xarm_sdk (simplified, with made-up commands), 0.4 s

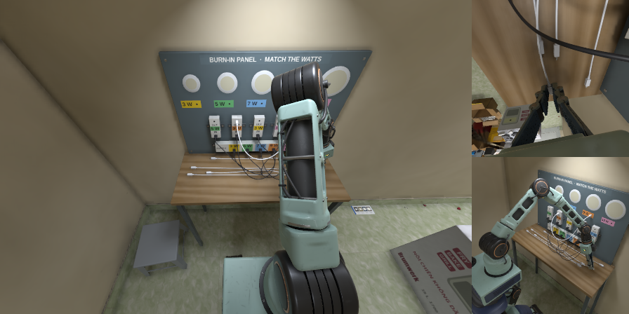R 517 -312 62, 6 -36 -93, 99 15 0, 11. Base. Camera 0 133 685, 69 -1 -72, -2 -100 0
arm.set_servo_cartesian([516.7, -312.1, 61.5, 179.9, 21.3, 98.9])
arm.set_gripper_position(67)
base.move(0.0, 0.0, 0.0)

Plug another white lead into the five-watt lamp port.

arm.set_servo_cartesian([455.6, -246.3, 90.1, 180.5, 18.5, 112.1])
arm.set_gripper_position(0)
base.move(-0.1, 0.0, 0.0)
